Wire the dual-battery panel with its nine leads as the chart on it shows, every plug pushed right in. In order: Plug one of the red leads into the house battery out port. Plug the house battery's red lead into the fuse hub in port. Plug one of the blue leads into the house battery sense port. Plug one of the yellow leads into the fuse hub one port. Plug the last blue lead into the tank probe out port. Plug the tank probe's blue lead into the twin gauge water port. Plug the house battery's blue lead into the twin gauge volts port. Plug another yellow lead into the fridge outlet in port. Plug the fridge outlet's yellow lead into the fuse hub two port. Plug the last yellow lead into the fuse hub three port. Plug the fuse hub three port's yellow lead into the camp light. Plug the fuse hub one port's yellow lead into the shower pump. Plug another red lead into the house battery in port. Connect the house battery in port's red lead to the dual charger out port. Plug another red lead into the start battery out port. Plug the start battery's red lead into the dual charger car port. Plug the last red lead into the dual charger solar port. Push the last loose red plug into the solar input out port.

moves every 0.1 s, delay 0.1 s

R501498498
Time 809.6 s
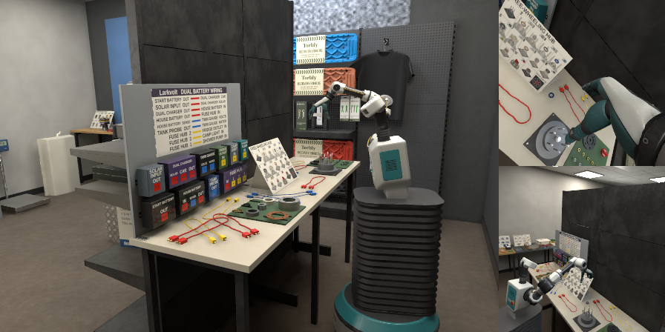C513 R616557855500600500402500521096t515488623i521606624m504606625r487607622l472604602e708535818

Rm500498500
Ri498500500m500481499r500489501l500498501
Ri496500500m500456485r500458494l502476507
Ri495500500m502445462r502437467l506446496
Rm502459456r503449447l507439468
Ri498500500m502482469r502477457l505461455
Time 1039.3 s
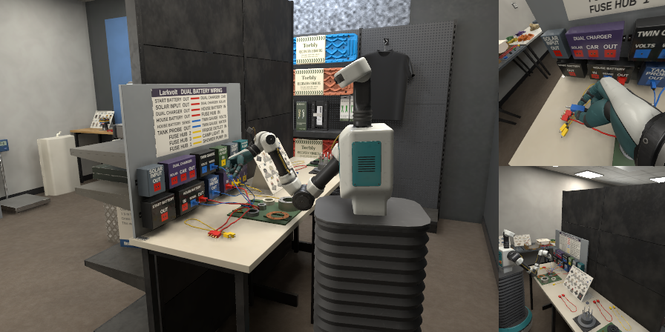C513 R481595630477567430411515544001t514535624i516559626m507545563r490543556l478541551e561624637

R479493527492526492500t503522492i504479492
R481497527492525492500t503524491i504476490
R482499526493525493500t504525490i504475489
R484501526493526492500t505524490
R485501525494526493500t507523490
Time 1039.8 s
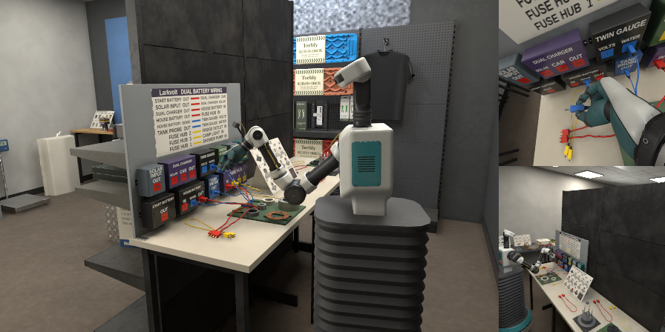C513 R470593645457562435440534572000t511537624i520558626m507545563r490543556l478541551e552617636

R487503525494526493500
R488504525495526493500t509524491
R489503525495526493500
R491504524496527493500
R493504524498527494500
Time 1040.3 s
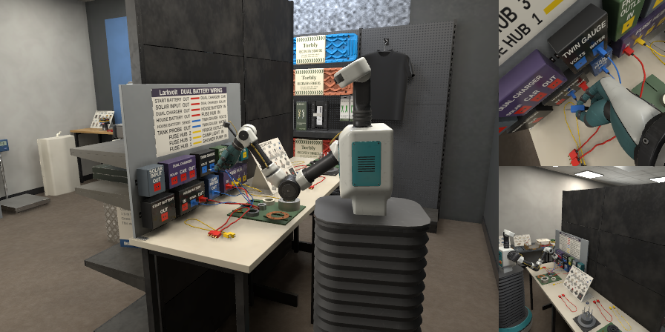C513 R462595658440563451480548586000t512537624i518558626m507545563r490543556l478541551e546611633

R494504523499527494500
R495503523500527495500
R496504522501527495500t508525490
R498504520503526496500
R499503518504524496500
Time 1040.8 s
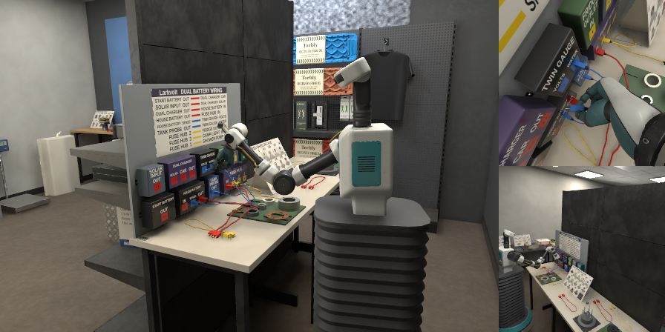C513 R458598671430569480525549583000t513536625i518558626m507545563r490543556l478541551e540605630

R500501515504520497500
R500500510504514498500
R501499506503508499500
hold
hold
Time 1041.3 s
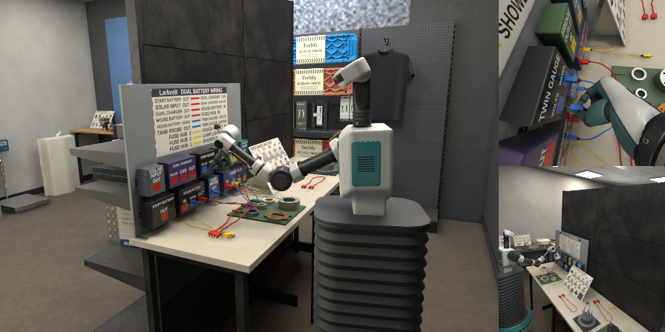C513 R457600679431572505550543575001t516536625i518559626m507545563r490543556l478541551e537600628

R501498498500501500500
hold
hold
hold
R501498499
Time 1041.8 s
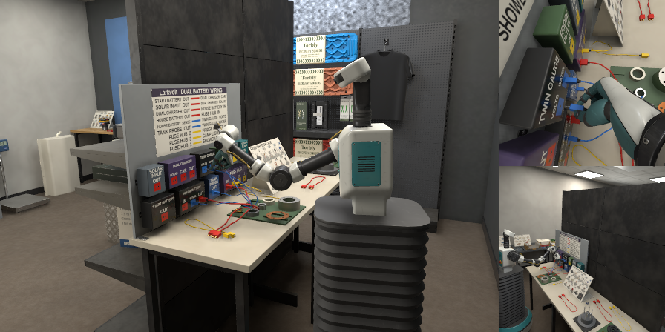C513 R458600680431572506551543574001t516536625i518558626m507545563r490543556l478541551e537600628

hold
R499499500499498499500
R497499501499497498500
R496499502498496497500
R496499502498497497500
R497498501499498498500
R498498500500499499500
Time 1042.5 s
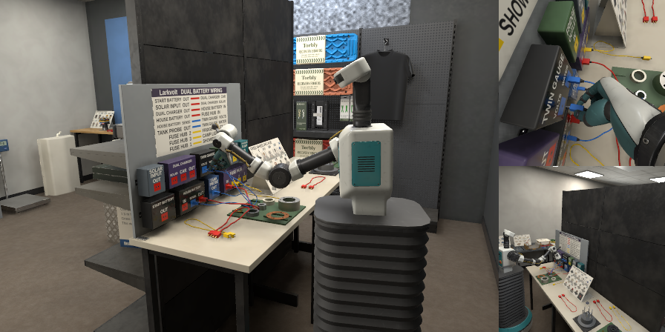C513 R456601680434575501550543576001t516536625i518558626m507545563r490543556l478541551e536597630

R499498500
R499498500
R498498500
R498498500
R498498500
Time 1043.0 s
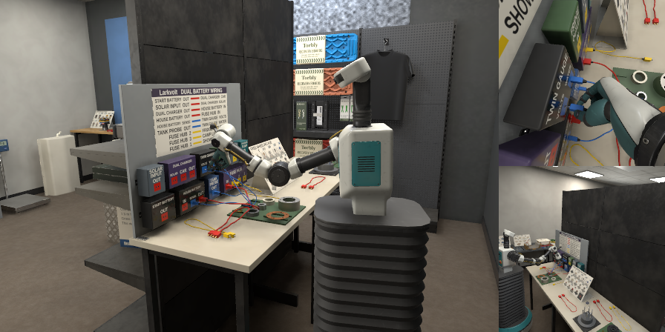C513 R455601681435576500549542576001t516536625i518558626m507545563r490543556l478541551e535595631

R499497500
R499498500t504518493i501483493
Rt504516494i501485494
Rt504518493i501483493m500501500
Rt505521492i503481492
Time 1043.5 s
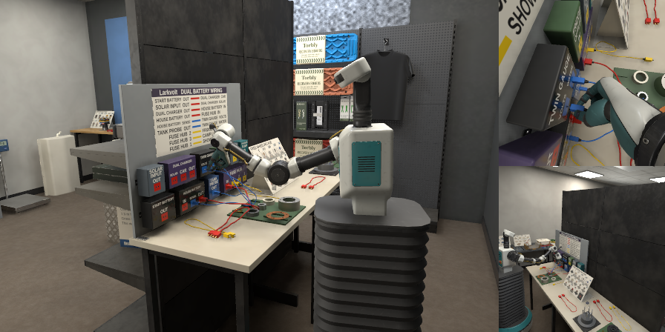C513 R454600681434576500549542576001t515536625i516559626m507545563r490543556l478541551e535595631

Rt505523491i504479491
Rt505525490i504477490
R499498500t505530487i503471486
R497497500500498500500t505530486i500469484
R496497499
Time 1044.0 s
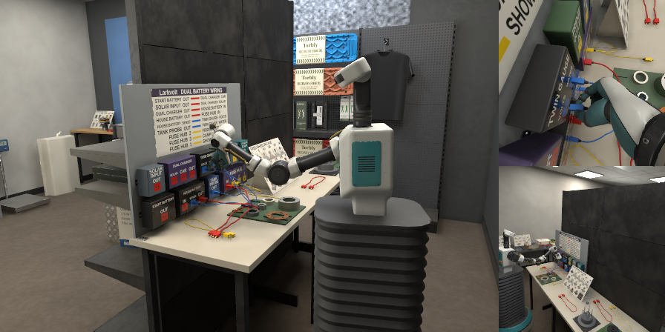C513 R454601682435576501550542576000t515537624i520559626m507545563r490543556l478541551e535594631

R496499499t508530486i505470485
R496499499
R496498501
R497496501
R496495500
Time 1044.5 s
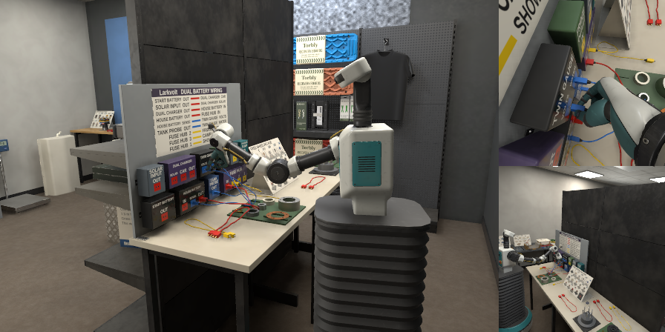C513 R453600682435576499548542577001t514537624i516559626m507545563r490543556l478541551e534593631

R495495499
R494496498
R494498498
R494500499
R493500501
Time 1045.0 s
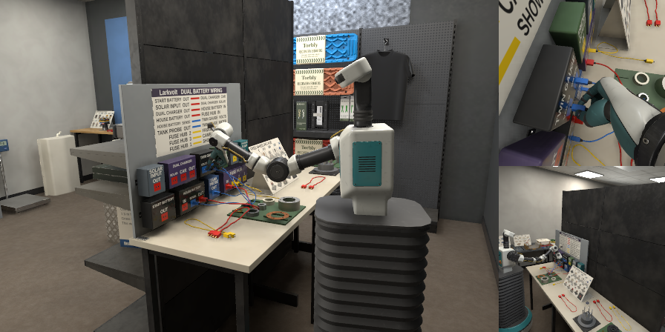C513 R452600682435576499549542576000t513538624i516560626m507545563r490543556l478541551e533591632

R493499502
R493498502
R493498501
Rt506529486
R493498500
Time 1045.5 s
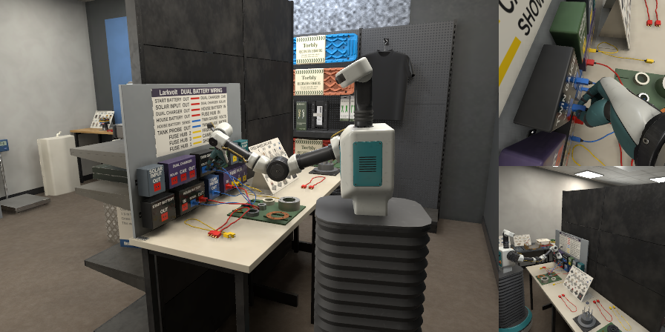C513 R452600683435576499549542576000t512538624i516560626m507545563r490543556l478541551e533590632

hold
hold
hold
R493498499
R492498498
R491500498
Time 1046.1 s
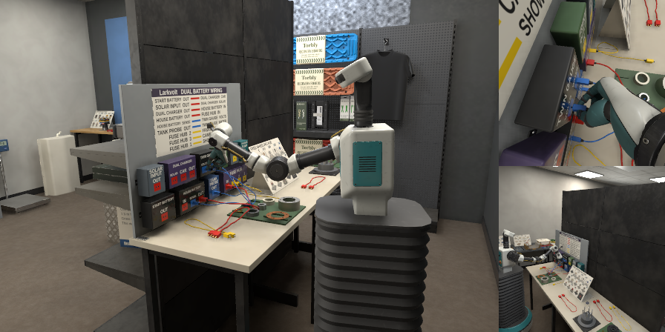C513 R451600683436576500549542576000t510539623i515560626m507545563r490543556l478541551e533590632

R491501499
R492500500
R493499501
R495497500
R495496499
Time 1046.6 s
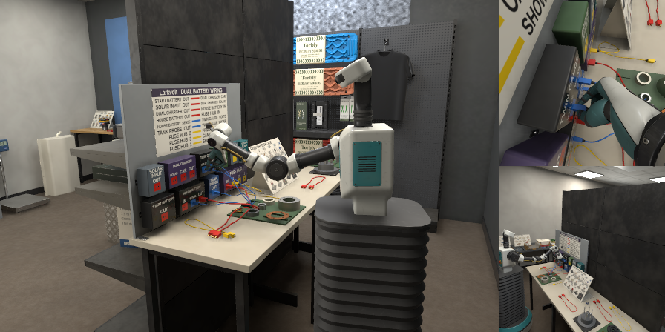C513 R450600683435576500549542576000t510539623i515560626m507545563r490543556l478541551e533590632

R495497499
R495498499
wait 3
R499499499t504515495i503483494
R502500499t500501500i500499500
R503500500t500498500i500502500
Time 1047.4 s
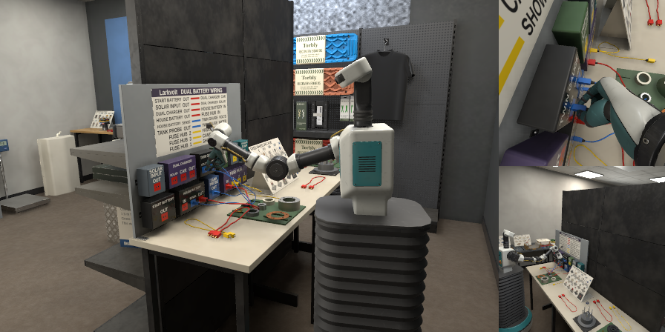C513 R451600683435576500549542576000t511538624i515561626m507545563r490543556l478541551e533590632

R502500499t500497500i500504500
Rt501491499i499509499m500500502r500499502l500499501
Rt503490500i499506500m500498507r500498504l501497503
Rt504491500m500499504r500499503l501498505
Rt503497501i500499500m500499506r500499506
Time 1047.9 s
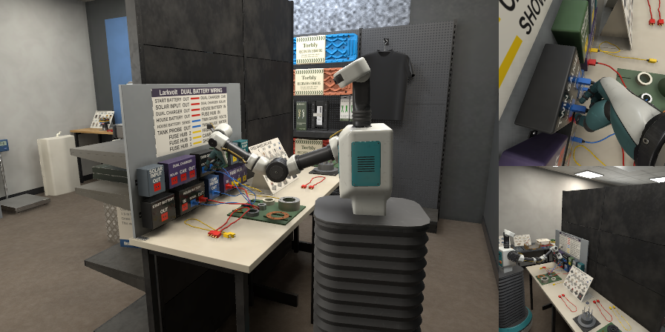C513 R451600683435576499548542577014t512527624i515569626m507544567r490541559l478539553e533591632

Rm499500505l500500502
Rm499500505r500499505l500500502
Rr500500502
R504497498t501497500i500503500m500500502r500500502l501500502
R510495496
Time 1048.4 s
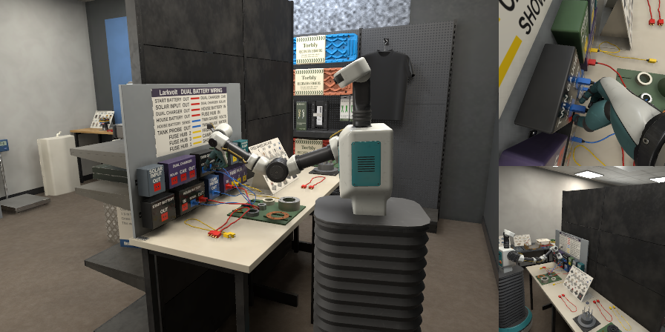C513 R451600683435576499548542577015t514526624i515568626m506544573r490540565l478539557e534592632

R516490493500500499500l500500502
R521483492
R522478491l500500501
R523476491499500500500
R518475499501498501500
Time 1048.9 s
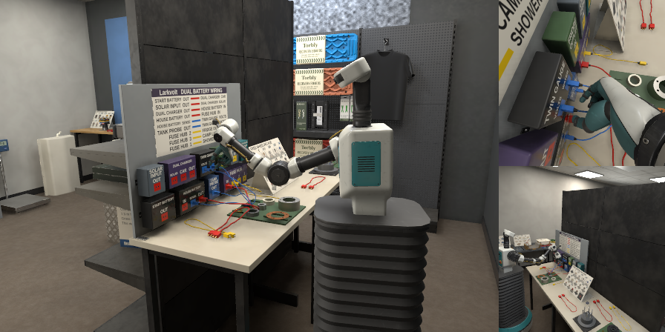C513 R459594680435576499549542577019t515523624i515571626m506544574r490540566l478539559e535595631

R510476516507494504500
R508483535510489501500
R515493550510485494500
R524502552509483486500
R530510546509481480500
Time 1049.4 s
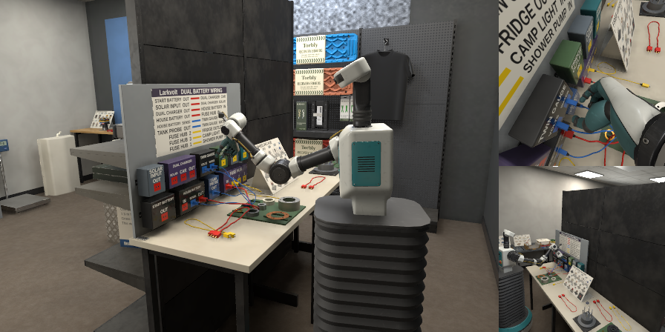C513 R466588695438578498536532588019t515523624i515571626m506544574r490540566l479539559e538595640

R530516534510481478500
R528521525511481477500
R525524519512481477500
R524527516512481476500
R522527514511483478500
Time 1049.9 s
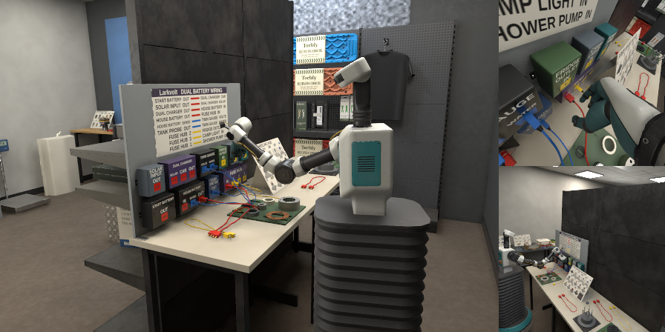C513 R480598710471596498512506599019t515523624i515571626m506544574r490540566l478539559e545598651

R520525511509485480500
R516518509507488484500
R512512505505491488500
R507506503504495493500
R504502500502497496500
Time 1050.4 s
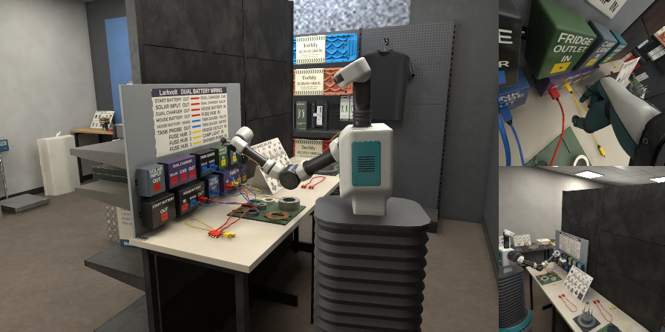C513 R489609716499600508490492599019t515523624i515571626m506544574r490540566l479539559e550605653

hold
R501498498500500500500
hold
R501497499
R501493499e500494501
R501486499e501487501
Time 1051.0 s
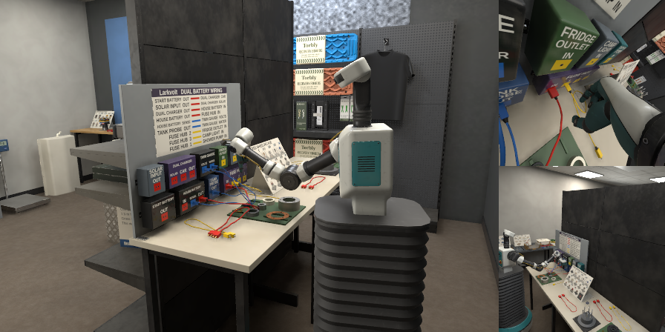C513 R489609716500600509489491599019t515523624i515571626m506544574r490540566l479539559e551606653

R501477499e501478500
R501472498e501473500
R501469498e500470500
R501472498e501472500
R500476499e502474500
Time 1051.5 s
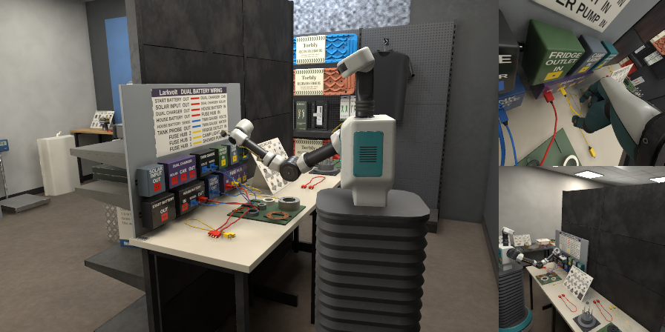C513 R489597716500600509489491599019t515523624i515571626m506544574r490540566l479539559e551595653

R500477499e502475500
R500477499e502475500
R501476498e502476500
R501477498e502477500
R501479498e502478500
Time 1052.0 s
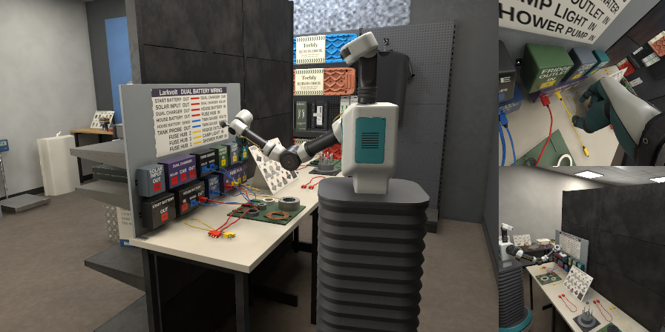C513 R489586716500600509489491599019t515523624i515571626m506544574r490540566l479539559e551583652

R501480499e502478500
R501482499e503479500
R501487499e503484501
hold
R501498498
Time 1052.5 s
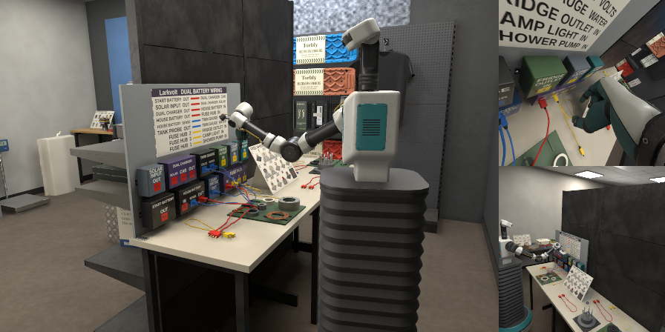C513 R489579716500600509489491599019t515523624i515571626m506544574r490540566l479539559e552573652

hold
hold
hold
R502500501501498498500
R504504503502496495500
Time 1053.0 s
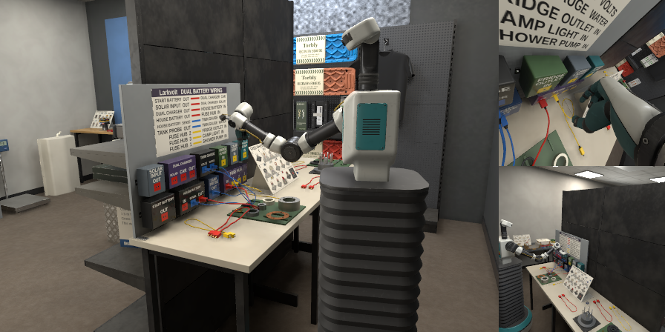C513 R489579716500600509489491599019t515523624i515571626m506544574r490540566l479539559e552573651

R507510507503492490500
R509513509505489487500
R512518512506486483500
R513521514506484480500
R515523515506483478500
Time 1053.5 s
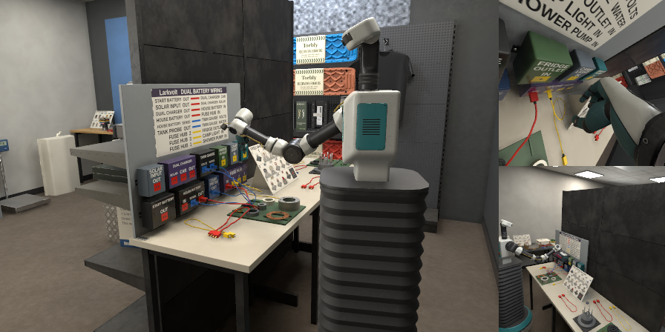C513 R493586721518597517470489595019t515523624i515571626m506544574r490540566l479539559e554575652

R515523514506482478500
R515524513506482478500
R515525513506482477500
R515525512505483477500
R514525511505483477500
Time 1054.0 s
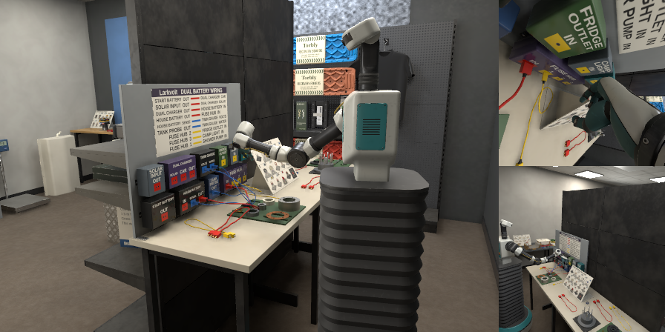C513 R501599730545581536440497580019t515523624i515571626m506544574r490540566l479539559e559580653

R515526510504483477500
R515527509504482477500
R514528507504482477500
R513529505504483477500
R513529503503483477500
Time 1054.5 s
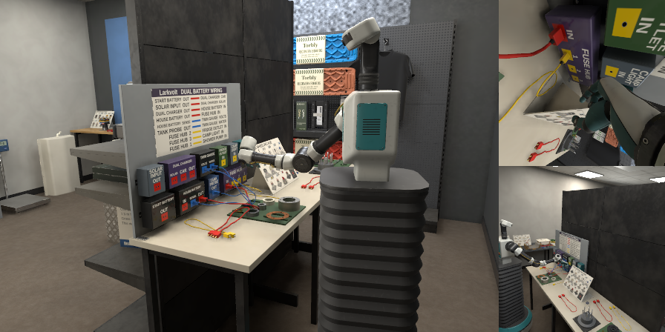C513 R508612736559557557423520560019t515523624i515571626m506544574r490540566l479539559e565585653

R512529502502484477500
R511527500502485480500
R509523499502487483500
R507516499501490488500
R505510499501493491500
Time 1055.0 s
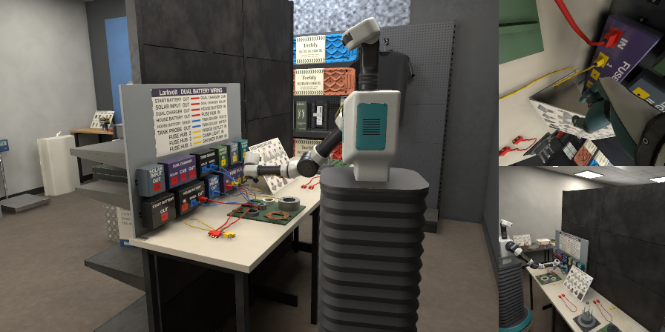C513 R513625737558534574421545542019t515523624i515571626m506544574r490540566l479539559e569590651

R503505499
R502501498
R501498498500500500500
hold
hold
R506500506
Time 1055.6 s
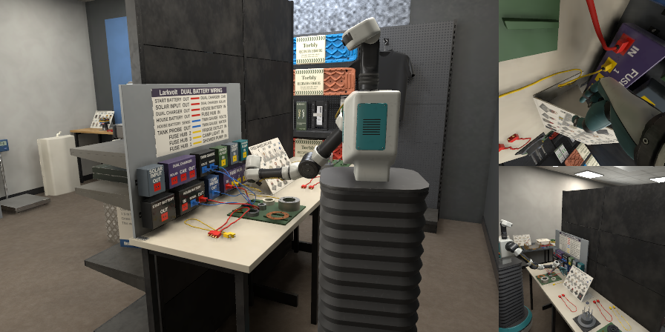C513 R514627738557530577422549538019t515523624i515571626m506544574r490540566l479539559e571591650

R512503514
R516505518
R515505517
R512503513
R509502509
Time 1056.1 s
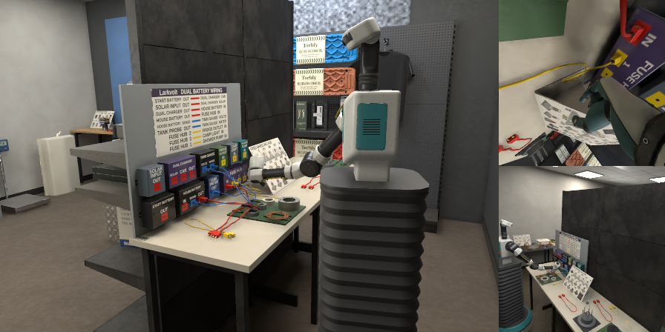C513 R519630745557530577422549539019t515523624i515571626m506544574r490540566l479539559e573591653

R506500505
R504500502
hold
R502498500
hold
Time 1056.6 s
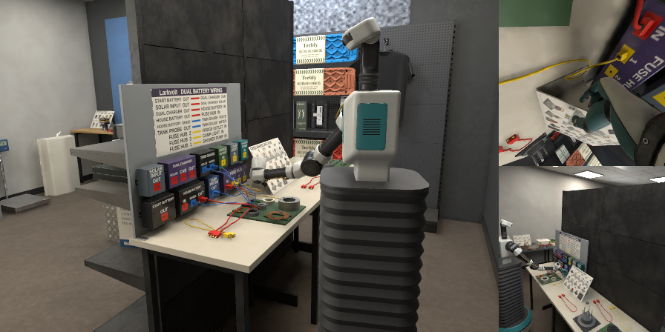C513 R521631747557530577422549538019t515523624i515571626m506544574r490540566l479539559e574590655

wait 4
R501497498
hold
hold
hold
Rt500505500i500494500
hold
Rt500505500i500494500
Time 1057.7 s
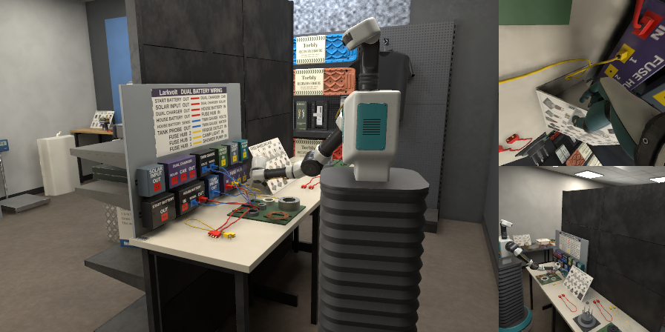C513 R521631747557530577422549539018t515524624i515570626m506543574r490540566l479539559e574590655

Rt500504500i501493500
Rt500504500i501493500
Rt500504500i501493500
Rt499504500i500493500
Rt499504500i500494500
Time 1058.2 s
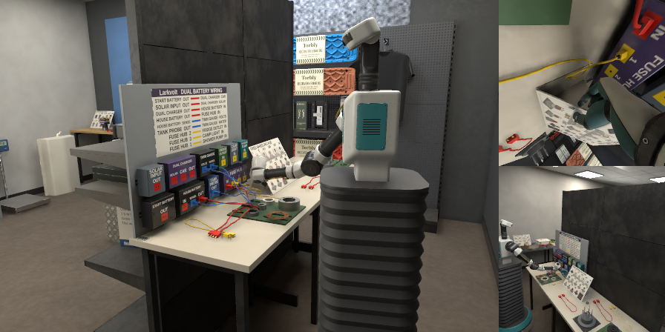C513 R521631747557530577422549539005t515531624i516559626m506543574r490540566l479539559e574590655

Rt500504500i501493499
Rt500505500
Rt500505500
Rt500505500i500499500
Rt501505498i501493498
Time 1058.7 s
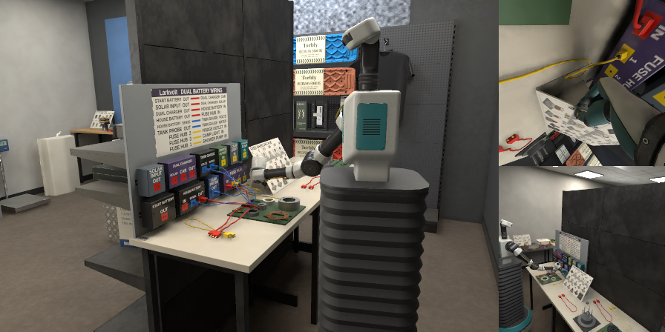C513 R521631747557530577422549539000t515537625i517552626m506543574r490540566l479539559e574590655

Rt501511496i502487495m500500497r500500497l501501498
Rt501516493i503481491
Ri503483492m500500497r500500497l501500497
Rt502517494i503483493m500500497r500500497l500500498
Rm500500497l500500498
